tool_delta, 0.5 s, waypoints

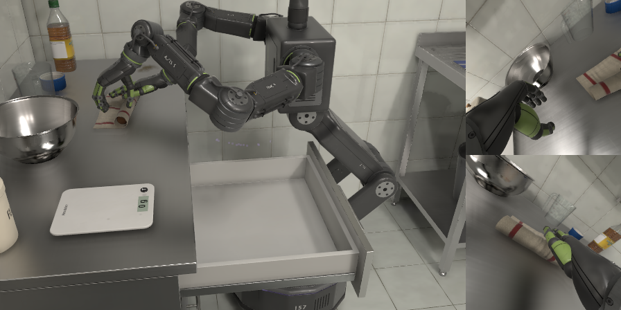R -314 658 1410, -31 95 -6, -95 -31 3, 29, tips 54 104 74, 27 144 97, 4 153 102, -18 145 98, -40 123 85. L -323 530 1172, 1 100 0, 100 -1 10, 46, tips 15 -16 124, 21 -77 126, 4 -77 125, -13 -78 122, -28 -80 109. Base. Camera 1572, 0 51 86, 100 1 0

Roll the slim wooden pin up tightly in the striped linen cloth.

R499467504499498500501t501499500i500500500m500500500r500500500l500500500 L500499501t500500500i500500500m500500500r500500500l500500500 B500500500
